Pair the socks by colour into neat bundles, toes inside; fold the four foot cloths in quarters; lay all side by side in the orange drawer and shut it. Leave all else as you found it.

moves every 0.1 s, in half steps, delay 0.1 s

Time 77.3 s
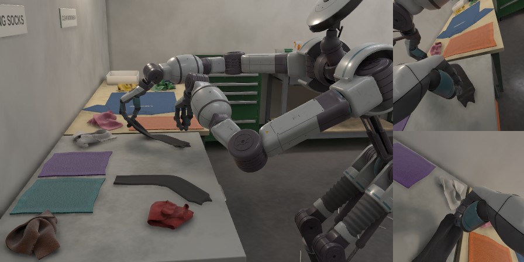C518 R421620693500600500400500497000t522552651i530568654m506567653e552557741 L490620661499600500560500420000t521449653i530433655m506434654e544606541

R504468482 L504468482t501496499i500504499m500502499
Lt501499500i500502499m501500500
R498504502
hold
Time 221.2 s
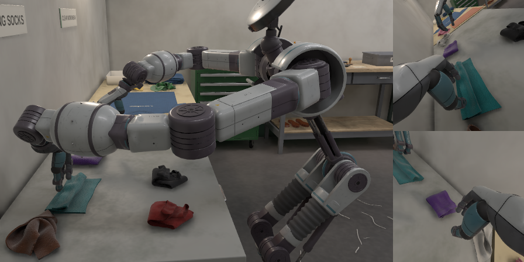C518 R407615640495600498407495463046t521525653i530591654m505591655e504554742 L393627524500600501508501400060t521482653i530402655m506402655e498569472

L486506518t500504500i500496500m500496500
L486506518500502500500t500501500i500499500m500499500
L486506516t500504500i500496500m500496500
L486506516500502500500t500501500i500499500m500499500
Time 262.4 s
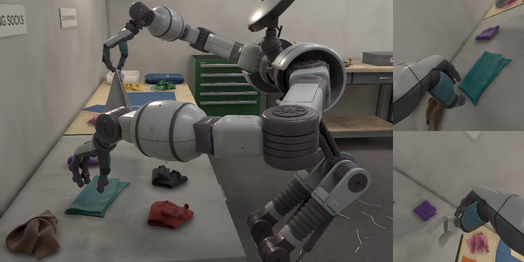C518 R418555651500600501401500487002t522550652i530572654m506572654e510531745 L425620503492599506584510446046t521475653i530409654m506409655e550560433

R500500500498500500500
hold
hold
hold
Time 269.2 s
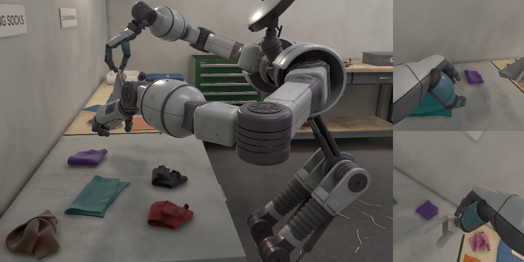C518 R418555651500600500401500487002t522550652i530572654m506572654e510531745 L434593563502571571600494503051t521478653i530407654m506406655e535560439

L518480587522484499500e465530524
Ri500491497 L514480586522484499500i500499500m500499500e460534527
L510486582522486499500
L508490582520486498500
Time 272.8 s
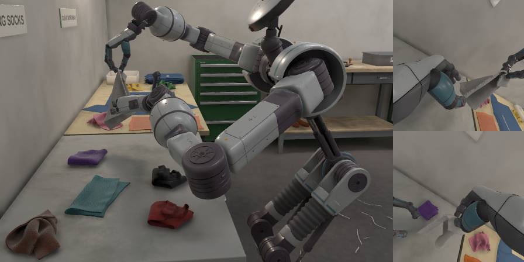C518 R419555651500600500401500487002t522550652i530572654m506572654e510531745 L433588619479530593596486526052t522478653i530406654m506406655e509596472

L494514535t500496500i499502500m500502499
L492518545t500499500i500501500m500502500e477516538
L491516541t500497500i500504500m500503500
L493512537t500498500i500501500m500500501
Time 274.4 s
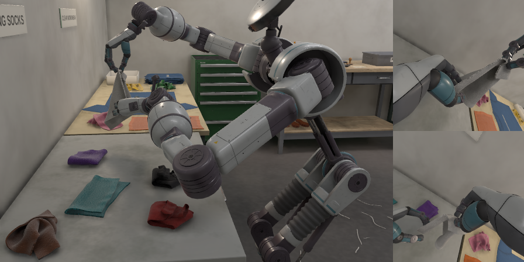C518 R419555651500600500401500487002t522550652i530572654m506572654e510531745 L430593633479530593596486526035t521469653i530414654m506413654e503603485

Lt500498500i500502500m500503500
Li500499500m500500501
Lt500496499i500501500m500501500
Lt500500501i500500501m500502500
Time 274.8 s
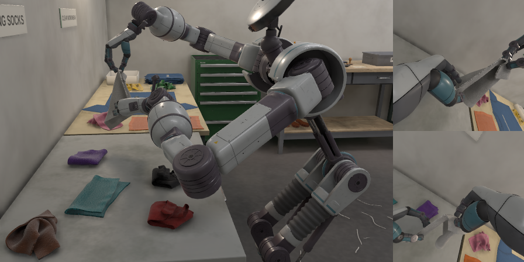C518 R419555651500600500401500487002t522550652i530572654m506572654e510531745 L430593633479530593596486526032t521467653i530415654m506415655e503603485

Lt500499500i500499500m500501499
Lt500496499i500502499m500503499
Lt500499500i500502500m500502500
Lt500499501i500502501m500503501
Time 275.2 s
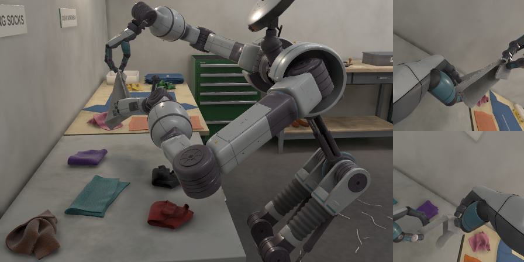C518 R419555651500600500401500487002t522550652i530572654m506572654e510531745 L430593633479530593596486526026t522463652i530416654m506417654e503603485

Lt500501501i500502501
Lt500501500i500501500m500499500
Lt500496499i500503499m500502499
Lt500499500i500502500m500502500
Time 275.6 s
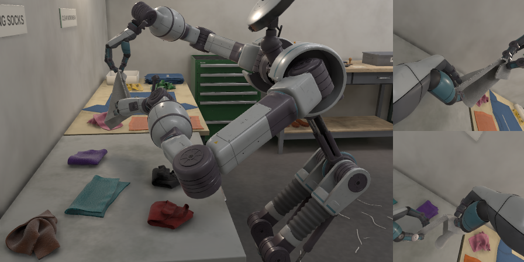C518 R419555651500600500401500487002t522550652i530572654m506572654e510531745 L430593633479530593596486526025t521464653i530418654m506419654e503603485

Lt500497500i500504500m500504500
hold
Lt500499500i500501500m500501500
Lt500494498i500503499m500502499
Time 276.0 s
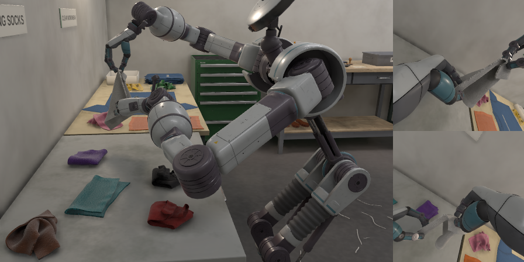C518 R419555651500600500401500487002t522550652i530572654m506572654e510531745 L430593633479530593596486526019t522461653i530422654m506423654e503603485

Lt500499500i500502500m500501500
Lt500497500
Lt501495499i500504499m500502500
Lt500502500i500500501m500500501
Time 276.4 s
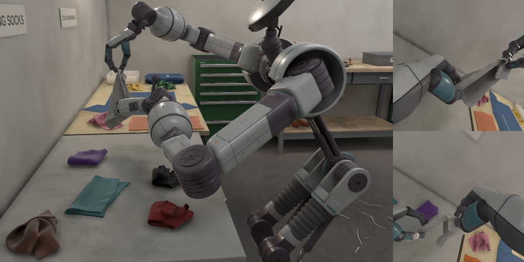C518 R419555651500600500401500487002t522550652i530572654m506572654e510531745 L430593633479530593596486526014t522458653i530424654m506424654e503603485

Lt500501500i500501500m499500500
Lt500497499i500502499m500501499
Lt500500501i500502500m500503500
Lt500501500i500501500m500501500
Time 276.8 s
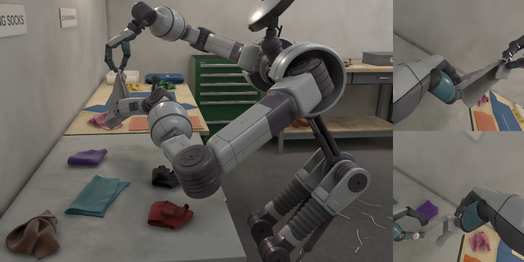C518 R419555651500600500401500487002t522550652i530572654m506572654e510531745 L430593633479530593596486526010t522456652i530427653m506425654e503603485

Lt500497499i500503499m500502499
Lt500500501i500500501m500501500
Lt500498500i500501500m500501500
Lt500494499i500503499m500502500
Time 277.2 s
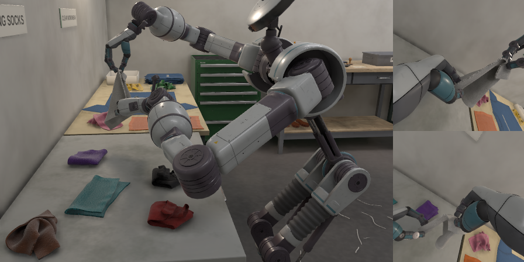C518 R419555651500600500401500487002t522550652i530572654m506572654e510531745 L430593633479530593596486526008t522456652i530427654m506427654e503603485

Lt500500501i500501500m500501500
Lt500502501i500499501m500499501
Lt500498499i500502500m500501500
Lt501490497i500507498m500504499
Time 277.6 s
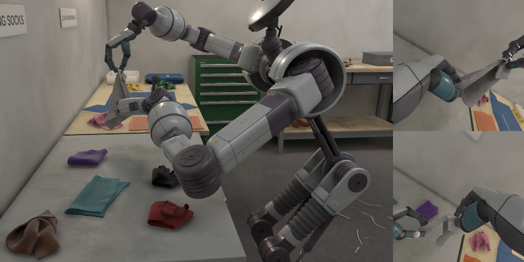C518 R419555651500600500401500487002t522550652i530572654m506572654e510531745 L430593633479530593596486526007t522455653i530428654m506427654e503603485

Lt501488496i500508497
hold
Lt500491497i500507498m500502499
hold
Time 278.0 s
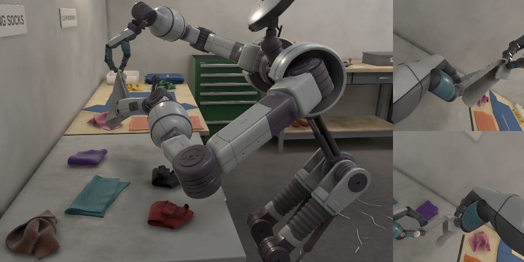C518 R419555651500600500401500487002t522550652i530572654m506572654e510531745 L430593633479530593596486526000t522451652i530431654m506431653e503603485

hold
Lt501491497
hold
hold
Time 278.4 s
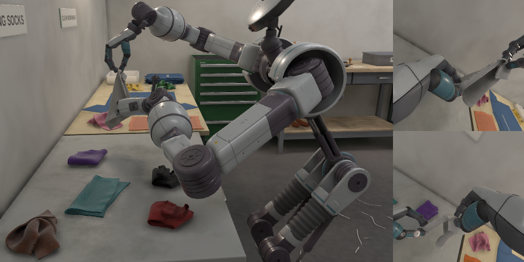C518 R419555651500600500401500487002t522550652i530572654m506572654e510531745 L430593633479530593596486526000t522450651i529431654m506432653e503603485

Li499507497
hold
hold
Lt501491497
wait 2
R501508506492500499500 L499496488488502499500e488462484
R501516510484500498500 L501490478478506497500e481430474
R502520514480502498500 L499484476474508497500e479420473
R502520514480500498500 L501486478474506497500e480422479
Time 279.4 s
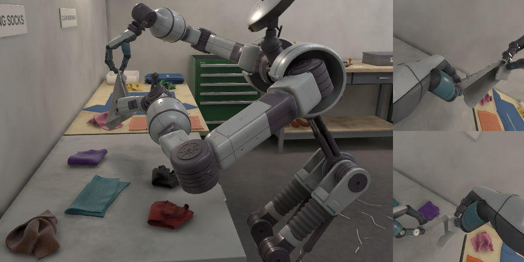C518 R419557652501600493401500487002t522550652i530572654m506572654e514534748 L430592630482540590596487525000t522450651i529431654m506432653e500592481

R503522512480500498500 L499486476474506495500
R503520512480500498500 L499484478474506495500
R503522510480500498500 L498484480472506497500
R503522510480500498500 L498484484472506497500
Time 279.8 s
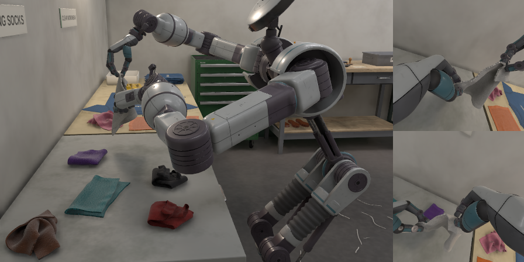C518 R419561654503598478401500487002t522550652i530572654m506572654e520539753 L430590624487556582597489523000t522450652i529431654m506432653e496577478

R503522510482500498500 L500484486474506497500
R503520510482500498500 L499484488474506497500e483436506
R503520508482500498500 L497482490474506497500e480432512
R503520508484500498500 L497482490474506497500
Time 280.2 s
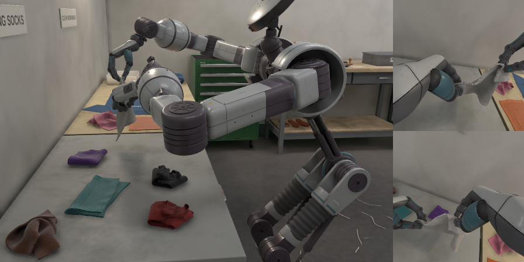C518 R420566655504594465401500487002t522550652i530572654m506572654e526543756 L430588621491571570597491521000t522450652i529431654m506432653e492564479

R503520508484500498500 L497482490472506499500
R503518508484502498500 L495480489472506499500
R503520508484500498500 L497480492474504499500
R503520506484500498500 L497480494474504499500
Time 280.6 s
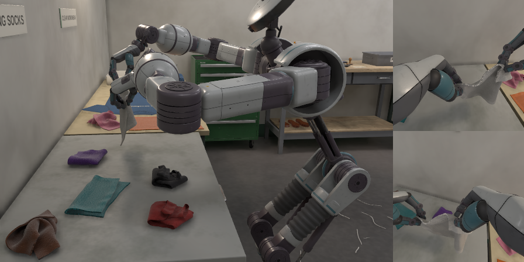C518 R421570656506589455401500488002t522550652i530572654m506572654e530546759 L430584618495583555598494518000t522450652i529431654m506432653e489553483

R503520506484500498500 L497478494474504499500
R503520506484500498500 L497478496474506497500e486442529
R503520506486500498500 L497480496474506499500
R503520506486500498500 L497478496472504499500
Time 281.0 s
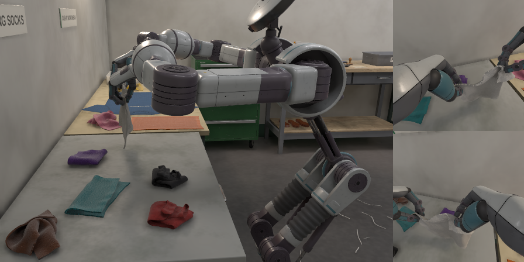C518 R421574657507583445401500487002t522550652i530572654m506571654e535548761 L429580616498592538599496516000t522450652i529431654m506432653e486541489

R503520504486500498500 L498478498474504499500
R503520506486502498500 L496476500474504501500
R503518504488500499500 L496478500474504501500
R505518505488500499500 L496478502476504501500
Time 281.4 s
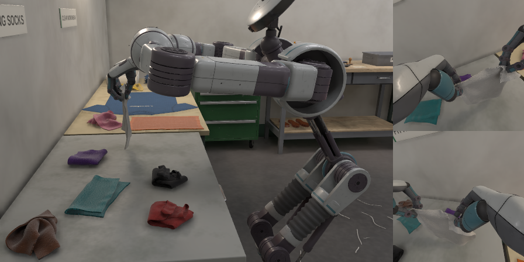C518 R422578658508577437401500488002t523550652i530572654m506571654e538550762 L429576615499598520599499513000t522450652i529431654m506432653e484532496

L498486502484502500500
L498494500
hold
hold
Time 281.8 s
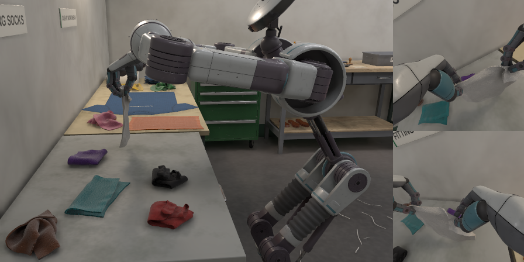C518 R423580659508574434401500488002t523550652i530572654m506571654e539550762 L428574615499599510599500512000t522450652i529431654m506432653e483529500

hold
hold
hold
hold
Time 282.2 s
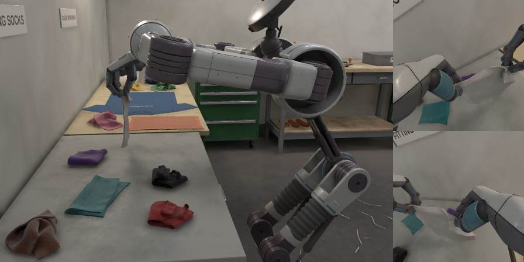C518 R423580658508574434401500488002t523550652i530572654m506571654e539550762 L428574614499599510599500512000t522450652i529431654m506432653e483529500

hold
hold
hold
R500500502
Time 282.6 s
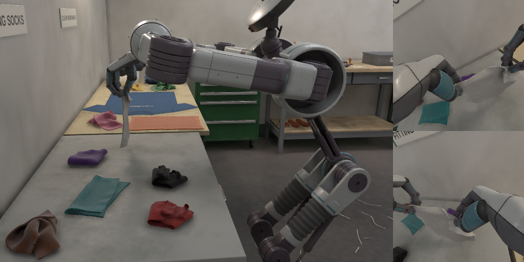C518 R423580658508575434401500488002t523550652i530572654m506571654e539550762 L428574614499599511599500512000t522450652i529431654m506432653e483529500

hold
hold
hold
hold
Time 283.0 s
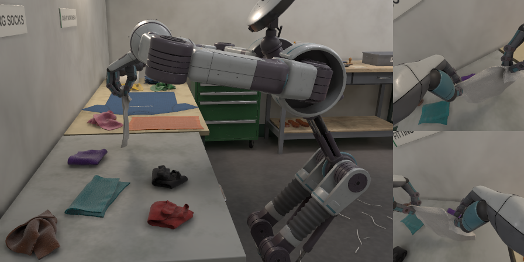C518 R423580659508574434401500488002t523550652i530572654m506571654e539550762 L428574614499599510599500512000t522450652i529431654m506432653e483529500

hold
hold
hold
hold
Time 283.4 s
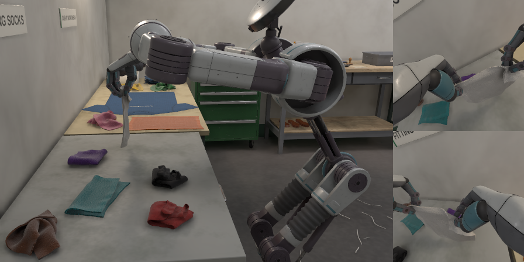C518 R423580659508574434401500488002t523550652i530572654m506571654e539550762 L428574614499599511599500512000t522450652i529431654m506432653e483529500

hold
hold
R500510498490500499500 L498488504494500499500e498478518
R502520496478500497500 L495476509486500498500
R502526496474500497500 L494470513484500498500
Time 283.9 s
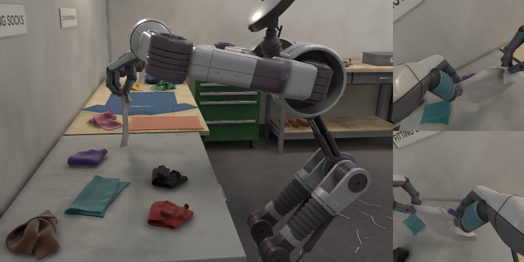C518 R423581657509569429401500487002t523550652i530572654m506571654e540551763 L427571615499600506599500512000t522450652i529431654m506432653e483525503

R502526496476500497500 L494474515482500498500
R503522492476500497500 L492474513482500498500
R503520488476500497500 L494474513484500498500
R503520488476500497500 L494474513484500498500
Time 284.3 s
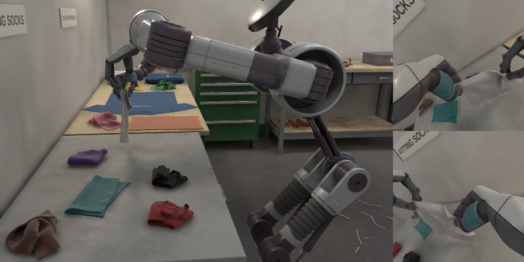C518 R424586656511555418401500487002t523550652i530572654m506571654e542553763 L426566617501600494599500512000t522450652i529431654m506432653e481518512

R504520486478500497500 L494476515484500498500
R504520484478502497500 L494476519482500498500e500462552
R506520483476502497500 L493476521480500498500
R507520479476500497500 L493474525480500500500
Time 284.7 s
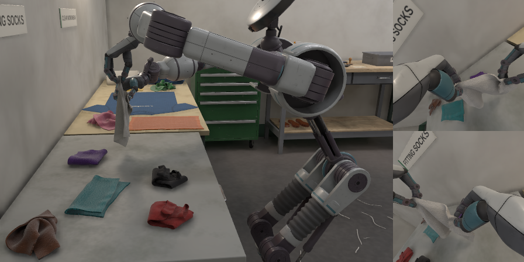C518 R424589652511541409401500488002t523550652i530572654m506571654e542556763 L425560620503598481599499513000t522450652i529431654m506432653e481511523

R507518477476500497500 L493476525480500500500
R504514480482500498500 L493480521484500498500
R504510486488500499500 L494488513490502499500
R503506488490500499500 L497490510492502499500
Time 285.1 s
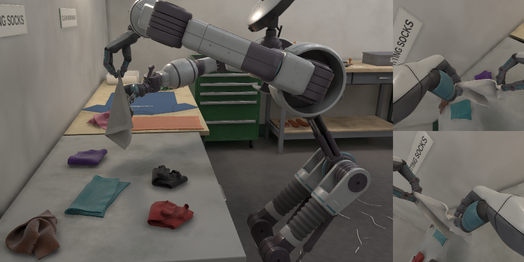C518 R425592648512528405401500488002t523550652i530572654m506571654e540560762 L424556625504595469599500512000t522450652i529431654m506432653e481507534

R504506486492500499500 L497490508492500499500
R503506488492500499500 L497490510494500499500
R503506492492500499500 L499494512494500499500
R503506494494500499500 L497494508494500501500
